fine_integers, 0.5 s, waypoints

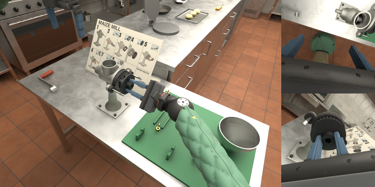R 691 -183 190, 8 100 0, 61 -5 79, 30. L 641 37 378, 0 0 -100, 0 -100 0, 110. Base. Camera 267 -444 620, 65 33 -69, 49 -87 4
69054,-18288,19023,-7119,-18419,-18940,2974,64101,3749,37776,-31394,-4,26,11000,0,0,0

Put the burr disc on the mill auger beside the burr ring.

69236,-16053,19087,-7097,-18393,-18979,0,64095,3757,37779,-31400,-3,12,11000,2,0,-1
